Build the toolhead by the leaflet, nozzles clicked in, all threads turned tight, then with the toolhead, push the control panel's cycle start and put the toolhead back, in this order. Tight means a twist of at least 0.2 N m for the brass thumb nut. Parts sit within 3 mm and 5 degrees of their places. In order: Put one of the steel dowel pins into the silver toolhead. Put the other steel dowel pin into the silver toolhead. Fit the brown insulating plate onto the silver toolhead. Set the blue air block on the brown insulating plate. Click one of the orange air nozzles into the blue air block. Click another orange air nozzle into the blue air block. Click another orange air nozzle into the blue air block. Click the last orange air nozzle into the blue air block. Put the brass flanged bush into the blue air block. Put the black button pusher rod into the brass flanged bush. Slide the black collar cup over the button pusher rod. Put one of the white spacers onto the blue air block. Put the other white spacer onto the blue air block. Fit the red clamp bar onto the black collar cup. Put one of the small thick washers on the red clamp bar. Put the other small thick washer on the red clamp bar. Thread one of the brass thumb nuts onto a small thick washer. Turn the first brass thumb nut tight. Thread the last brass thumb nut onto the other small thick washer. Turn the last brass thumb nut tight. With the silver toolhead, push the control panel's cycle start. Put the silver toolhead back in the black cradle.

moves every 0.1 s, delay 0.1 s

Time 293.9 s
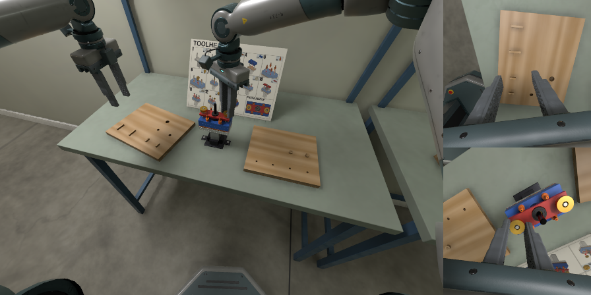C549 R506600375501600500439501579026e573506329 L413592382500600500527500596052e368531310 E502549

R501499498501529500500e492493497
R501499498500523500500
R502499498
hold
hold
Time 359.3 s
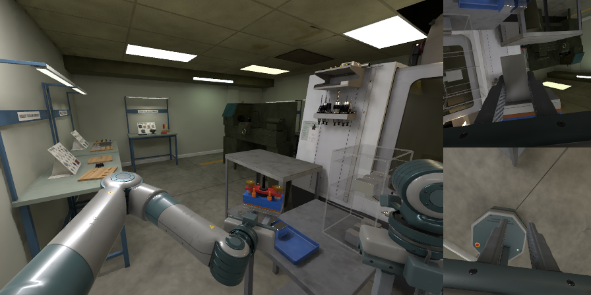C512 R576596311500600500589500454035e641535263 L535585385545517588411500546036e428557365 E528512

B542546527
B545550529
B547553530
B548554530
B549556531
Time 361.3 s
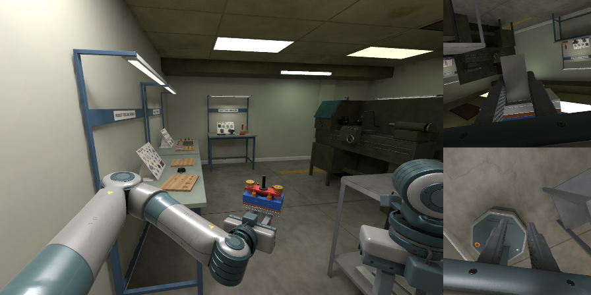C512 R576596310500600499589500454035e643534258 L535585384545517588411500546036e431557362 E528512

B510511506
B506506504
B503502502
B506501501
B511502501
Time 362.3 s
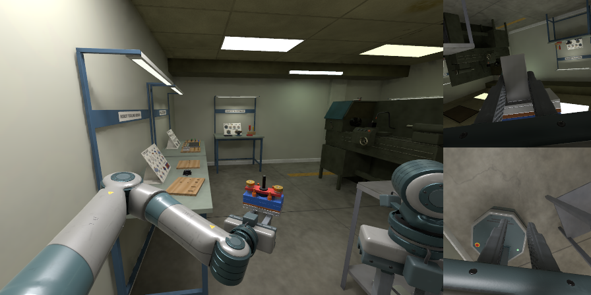C512 R576596311500600500589500454035e643535261 L535585385545517588411500546036e431557365 E528512

B543510507
B548511507
B552512508
B555512509
B557513510
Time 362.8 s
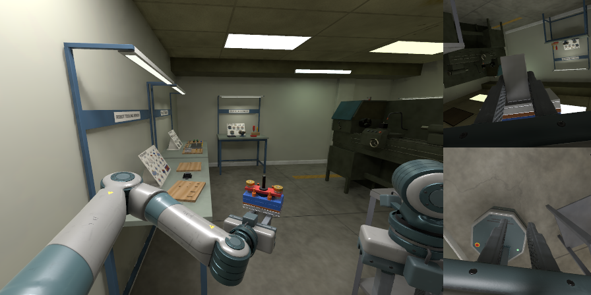C512 R576596311500600500589500454035e643535259 L535585385545517588411500546036e431557363 E528512

B558514510
B559514510
B560514510
B561514510
B560514509
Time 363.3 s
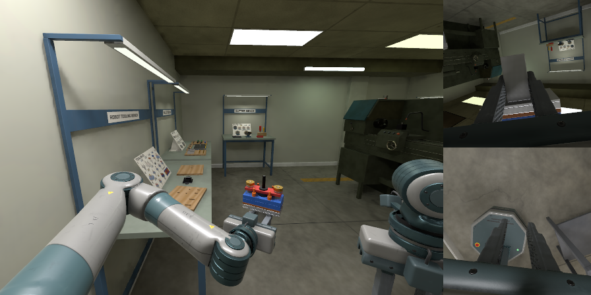C512 R576596311500600500589500454035e643535259 L535585385545517588411500546036e431557363 E528512

B559513509
B557513509
B555513509
B552512509
B548511508
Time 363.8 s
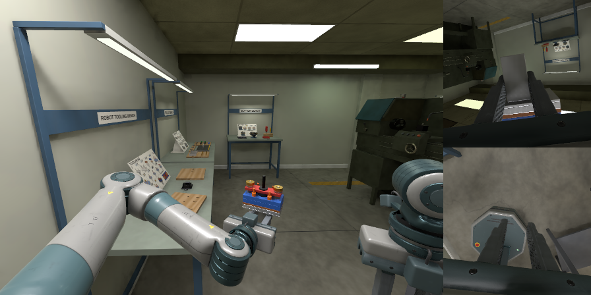C512 R576596310500600500589500454035e643534259 L535585385545517588411500546036e430557362 E528512

B544510507
B539509506
B534508506
B529506505
B524505504
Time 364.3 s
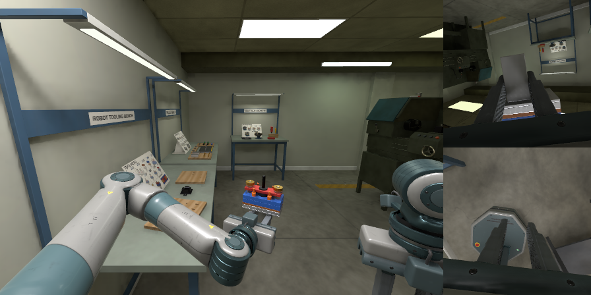C512 R576596310500600499589500454035e643534258 L535585384545517588411500546036e430557362 E528512

B518504503
B512503502
B506501501
hold
hold
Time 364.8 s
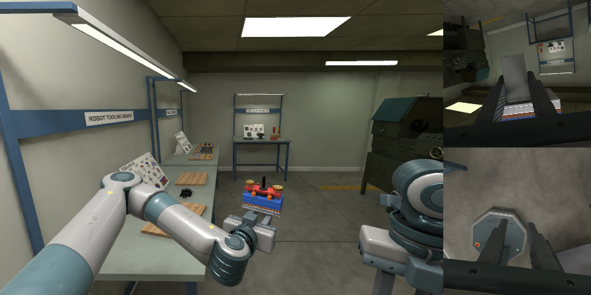C512 R576596310500600499589500454035e643534258 L535585384545517588411500546036e430557362 E528512

hold
hold
hold
hold
hold
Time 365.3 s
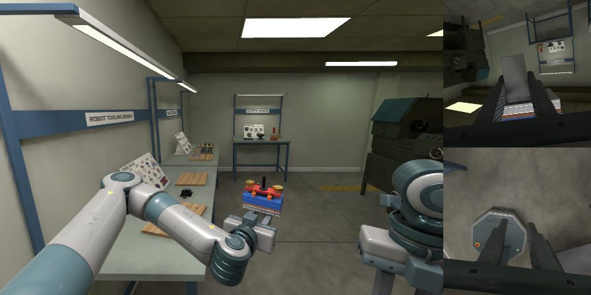C512 R576596311500600500589500454035e643535259 L535585385545517588411500546036e431557363 E528512

hold
hold
hold
hold
hold
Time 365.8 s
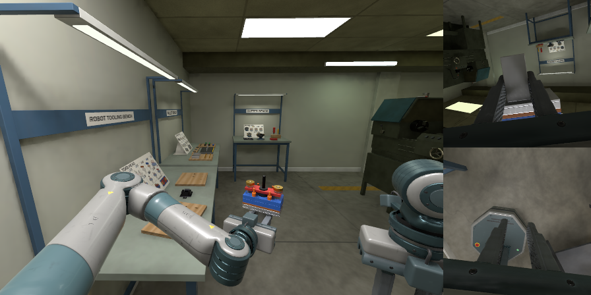C512 R576596311500600500589500454035e643535259 L535585385545517588411500546036e431557362 E528512

B501500501
B504498502
B507496504
B509494507
B512492509
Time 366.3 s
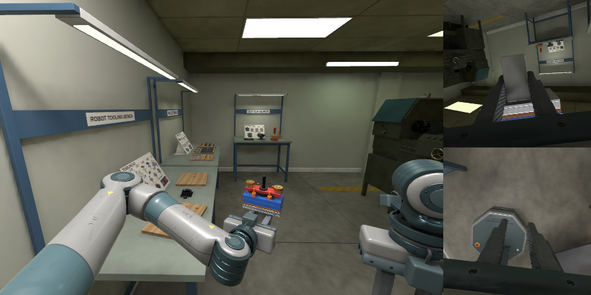C512 R576595311500600500589500454035e643535259 L535585385545517588411500546036e431557363 E528512

L500497498 B516489511
B519487513
B521486515
B524485517
B527483519
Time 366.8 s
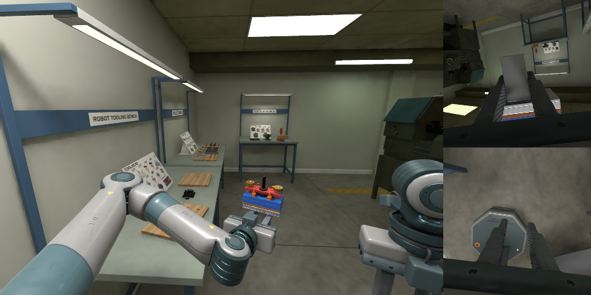C512 R576596311500600500589500454035e643535259 L535585385545517588411500546036e431557363 E528512

B530480521
B533478523
B536477525
B539476527
B541474529
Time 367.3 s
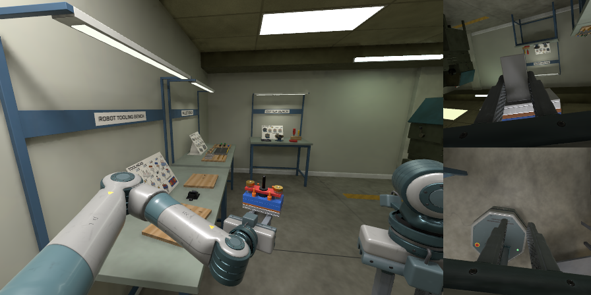C512 R576596311500600500589500454035e643535259 L535585385545517588411500546036e431557363 E528512

B543473530
B545472532
B548470533
B550468535
B552467536
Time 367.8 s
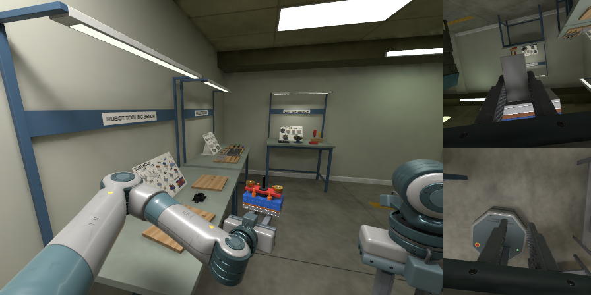C512 R576596311500600500589500454035e643535259 L535585385545517588411500546036e431557363 E528512

B554467538
B556466539
B558465540
B559464541
B560463542
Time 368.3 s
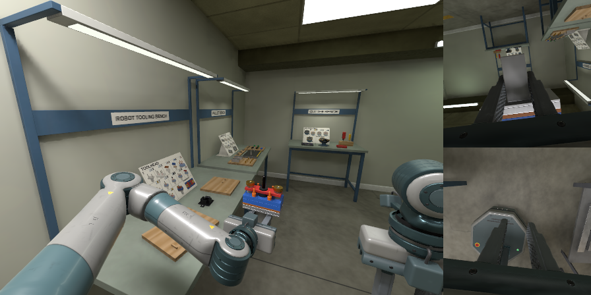C512 R576596311500600500589500454035e643535259 L535585385545517588411500546036e431557363 E528512

B562462543
B563461543
B564461544
B564460545
B565460545
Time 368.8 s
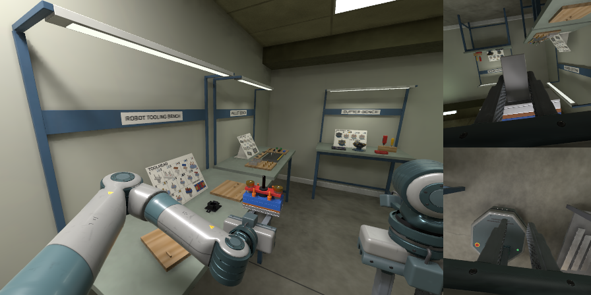C512 R576596311500600500589500454035e643535259 L535585385545517588411500546036e430557363 E528512

B566460545
B566460546
B566459546
B566459546
B567459546
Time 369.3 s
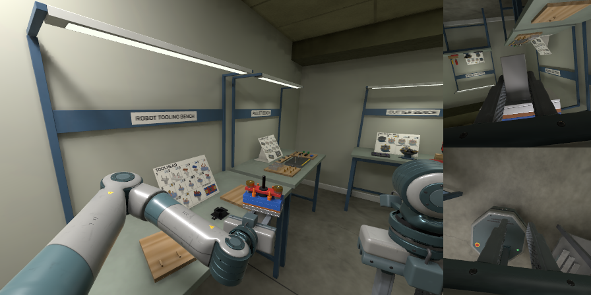C512 R576596311500600500589500454035e643535259 L535585385545517588411500546036e430557362 E528512

B566460546
B566460546
B565461545
B565461545
B563461544
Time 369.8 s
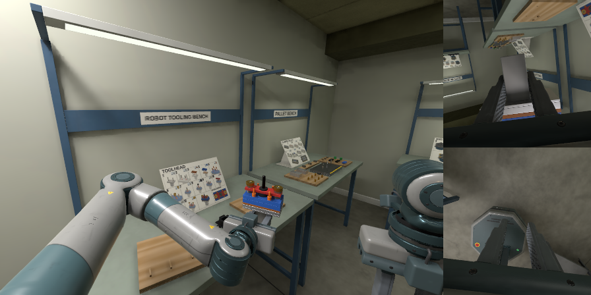C512 R576596311500600500589500454035e643535259 L535585385545517588411500546036e430557363 E528512

B562461543
B561462542
B561463542
B559464541
B557465540
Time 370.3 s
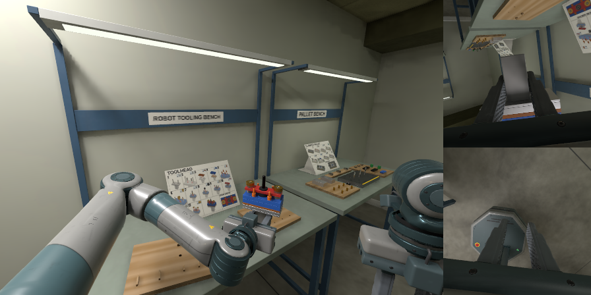C512 R576596311500600500589500454035e643535259 L535585385545517588411500546036e430557363 E528512

B555466538
B554466537
B552467536
B550469535
B547471533
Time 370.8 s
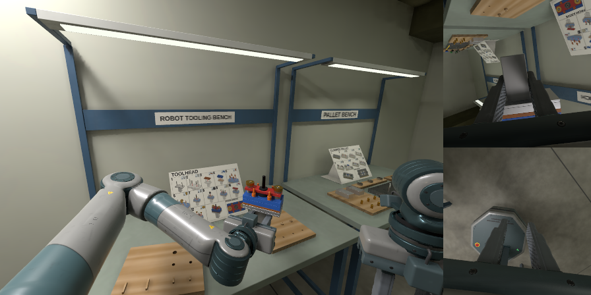C512 R576596311500600500589500454035e645534262 L535585385545517588411500546036e431557363 E528512

B545472532
B543473530
B540474528
B538476526
B535478525
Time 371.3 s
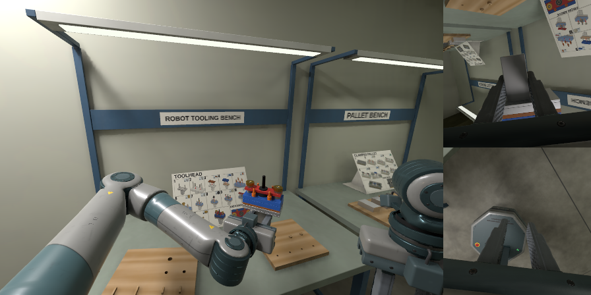C512 R576596310500600500589500454035e643534259 L535585385545517588411500546036e430557362 E528512

B533479523
B529481521
B527483519
B524485517
B521486515
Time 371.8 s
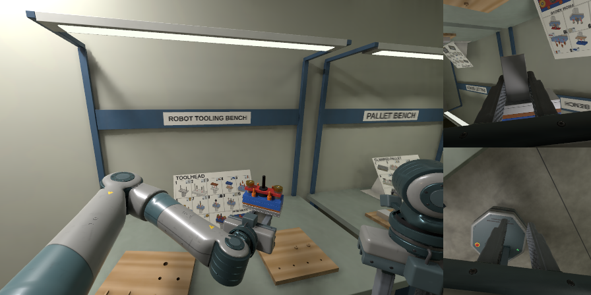C512 R576596310500600500589500454035e643534260 L535585385545517588411500546036e430557363 E528512

B518488513
B515490510
B512492508
B508494506
B506496504
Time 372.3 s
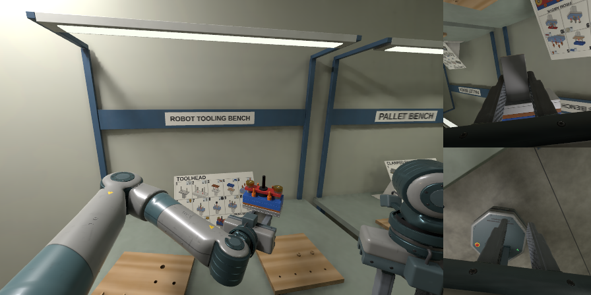C512 R576596310500600500589500454035e642534259 L535585385545517588411500546036e430557362 E528512

B503498502
B501496505
B502488514
B505476527
B507465539
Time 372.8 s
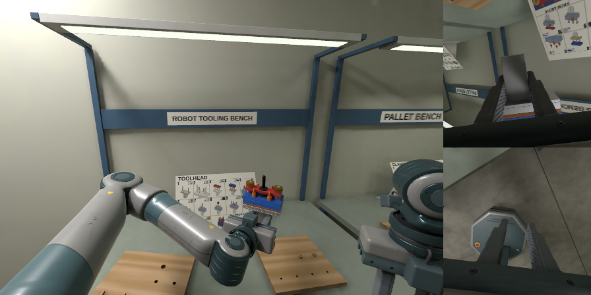C512 R576595310500600500589500454035e644534258 L535585385545517588411500546036e431557362 E528512

B509456549
B512448557
B514442565
B515437572
B517434576
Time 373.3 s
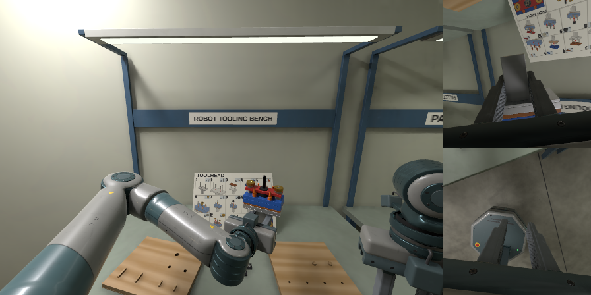C512 R576596311500600500589500454035e643535259 L536585385545517588411500546036e431557363 E528512

B517432578
B517432577
B516434574
B515438570
B513444564
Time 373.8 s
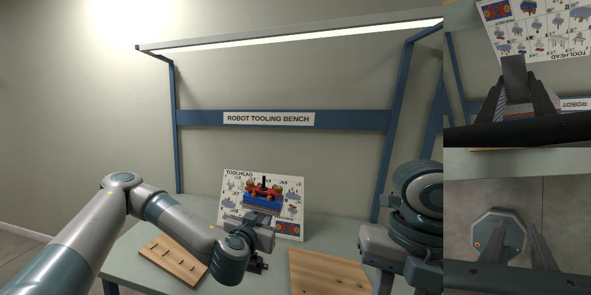C512 R576596311500600500589500454035e643535259 L535585385545517588411500546036e430557363 E528512

B511451555
B509460545
B507470534
B504480523
hold
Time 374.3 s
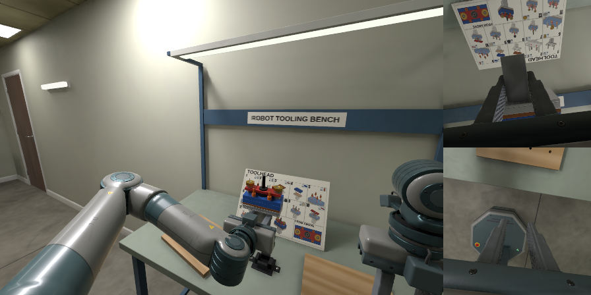C512 R576596311500600500589500454035e643535260 L535585385545517588411500546036e429557362 E528512

hold
hold
hold
hold
hold
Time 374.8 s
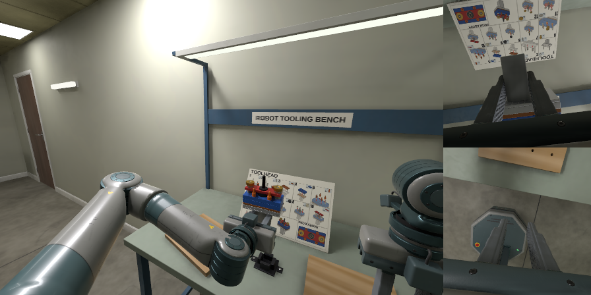C512 R576596311500600500589500454035e643534259 L535585385545517588411500546036e431557362 E528512

hold
hold
hold
L504510506
L509524514500501500500
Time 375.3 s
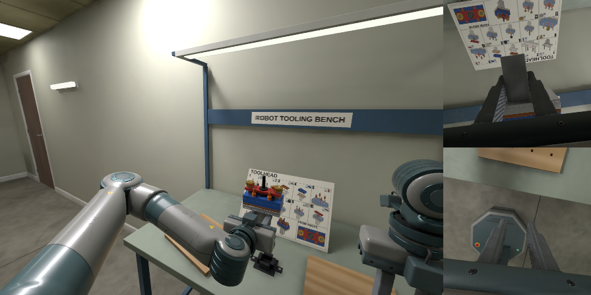C512 R576596311500600500589500454035e643535259 L535585385545517588411500546036e431557362 E528512

L515541523500502500500
L518549528
Re500501501 L519555529500503500500e509533502
L518557528e511534501
L516559523e512533501
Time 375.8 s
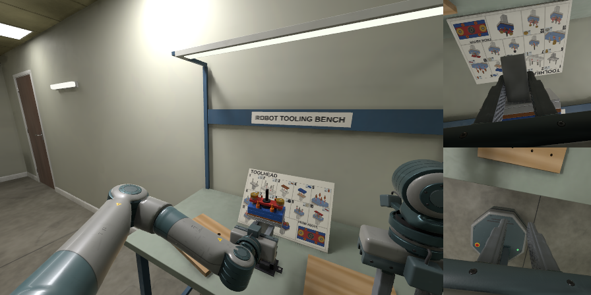C512 R576596311500600500589500454035e643535259 L542604395547518586412500548036e432567363 E528512

L512560518501502500500e513537499
L507555510e511535498
L504545504e508529498
L501528500
hold
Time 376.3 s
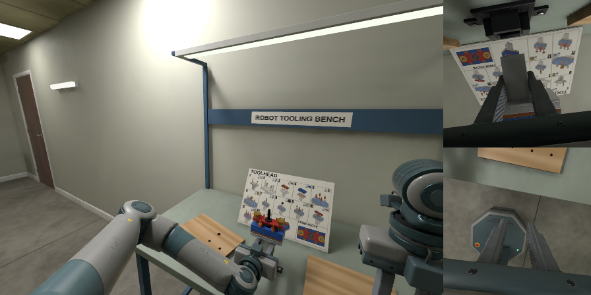C512 R576596310500600500589500454035e643534258 L546626402549518585413500550036e436580363 E528512

L500501498
hold
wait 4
L500495498
hold
hold
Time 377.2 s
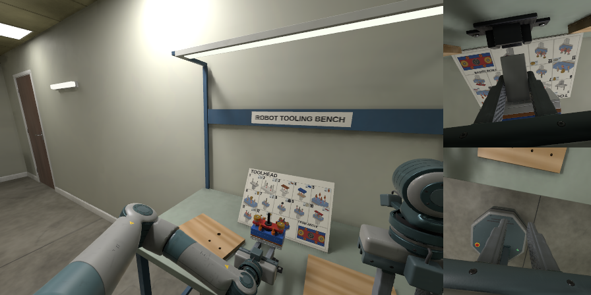C512 R576595311500600500589500454035e643534259 L546629402549518585413500550036e437582363 E528512

L500500498500500499500
L500505498
L500508498
L500509498501500499500
L500508499
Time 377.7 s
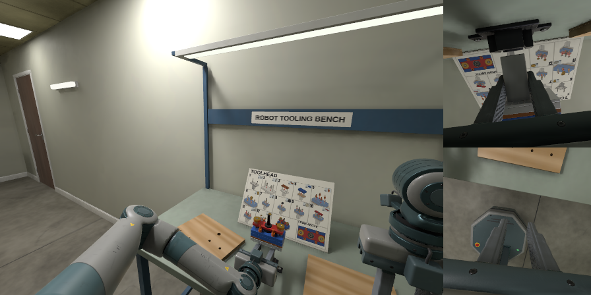C512 R576595311500600500589500454035e643534259 L546631402549518585413500550036e437584362 E528512

L499507499
L499504499
hold
hold
hold
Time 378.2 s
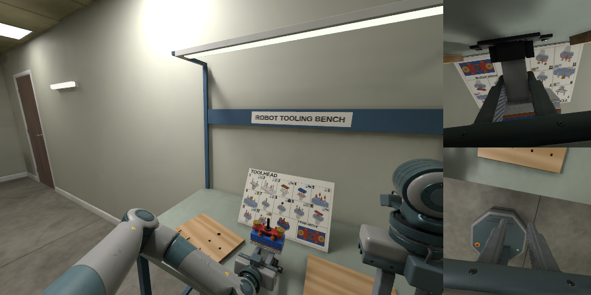C512 R576595311500600500589500454035e643534259 L546635402549518585413501550036e438586362 E528512

hold
L500501498
L500506498
L500510498
L499509498
L499505498
hold
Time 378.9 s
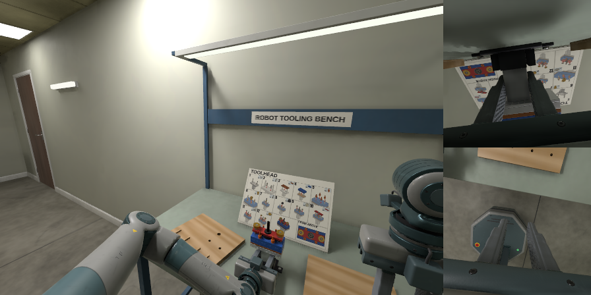C512 R576595311500600500589500454035e643534259 L546638402549518585413501550036e439589362 E528512

hold
L500500498500500500534
hold
L499502498
hold
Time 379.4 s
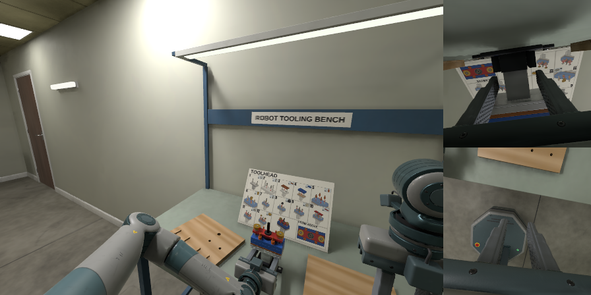C512 R576595311500600500589500454035e643534259 L546638402549517585413501550067e439589362 E528512

L498500498
L493497488
L487494477e493497500
L481492467
L479490463
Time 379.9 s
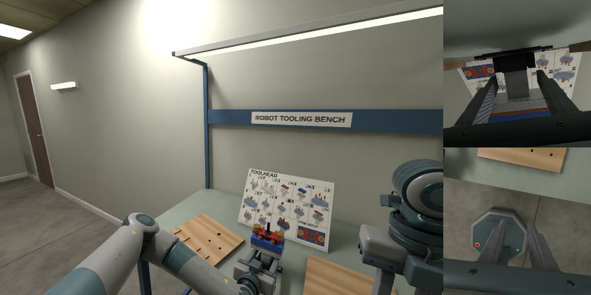C512 R576595311500600500589500454035e643534259 L544638399549518585413501550070e437590362 E528512

L478486462
L478480462
L477470461
L478463461e489488501
L480463465e493487501
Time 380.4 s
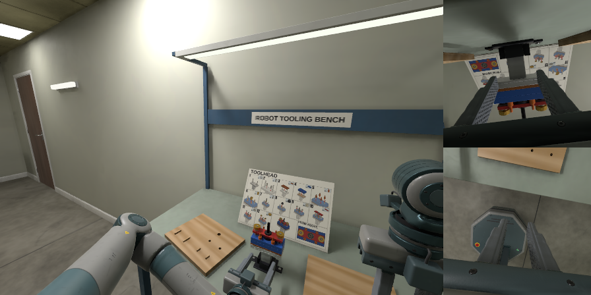C512 R576596311500600500589500454035e643534259 L536633384549518585413501550070e432589361 E528512

L484468471
L490480482
L495489491
hold
hold
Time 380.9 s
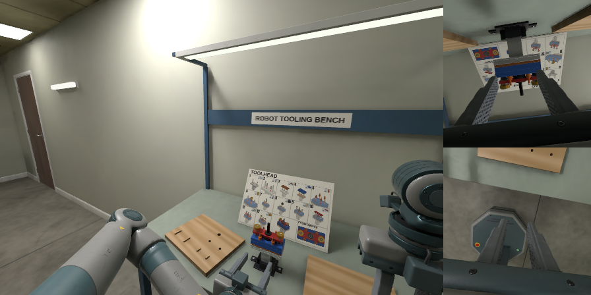C512 R576596311500600500589500454035e643535259 L530622374549518585413501550070e430586361 E528512

hold
hold
hold
hold
hold
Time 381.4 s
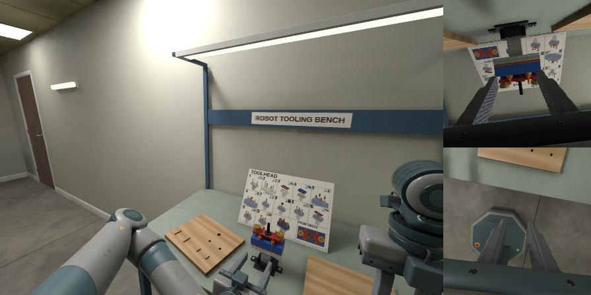C512 R576596311500600500589500454035e643535259 L530622374549518585413501550070e430586361 E528512

hold
hold
hold
hold
hold
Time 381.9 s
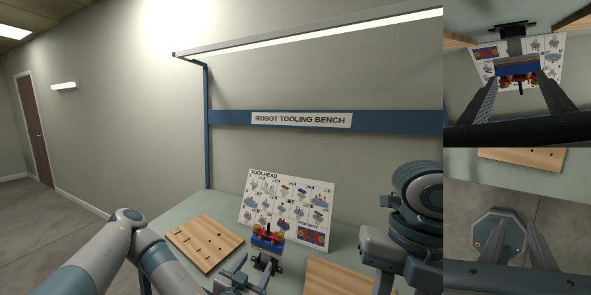C512 R576596311500600500589500454035e643535259 L530622374549518585413501550070e430586361 E528512

done
